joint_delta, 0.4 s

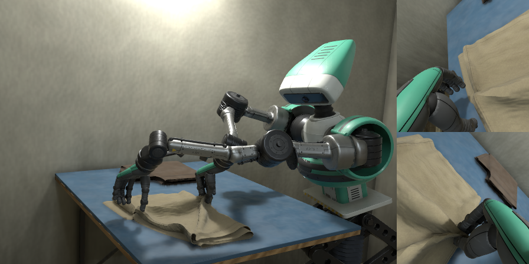R joints 123 -1 -110 83 -92 103 -38, 521 26 839, -1 0 -100, 43 -90 0, 1, tips 16 33 124, 22 50 125, 4 50 126, -13 47 122, -27 49 109. L joints 100 0 -26 13 56 -73 -60, 757 96 854, 5 3 -100, -48 88 0, 62, tips 15 -8 124, 21 -85 126, 4 -85 125, -13 -86 122, -28 -88 109. Torso joints 137. Base. Camera 910 1335 1270, -26 -95 -15, -97 25 5

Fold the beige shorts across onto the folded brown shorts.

R504501502503501502501499t504536483i496478489m501488493r500501500l500501500 L473535409588588473535499t500500500i500500500m500500500r500500500l500500500 T498 B500500500
